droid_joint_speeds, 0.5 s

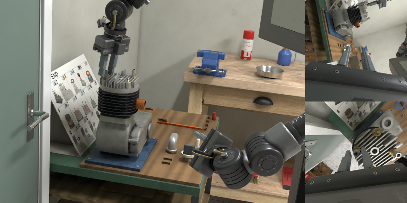R joints 102 -5 -138 51 -63 28 -150, 683 -157 1124, 10 -18 -98, -88 -47 0, 28. L joints 55 45 -97 64 4 67 -68, 536 224 1031, 1 -100 -9, -53 -8 84, 30. Torso joints 932. Base. Camera 1110 1360 1542, -35 -89 -31, -94 34 8

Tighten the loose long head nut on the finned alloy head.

[0.07, 0.11, 0.04, -0.10, 0.03, 0.35, -0.16, 0.74, 0.00, 0.00, 0.00, 0.00, 0.00, 0.00, 0.00, 0.73, 0.000, 0.000, 0.000, 0.000]
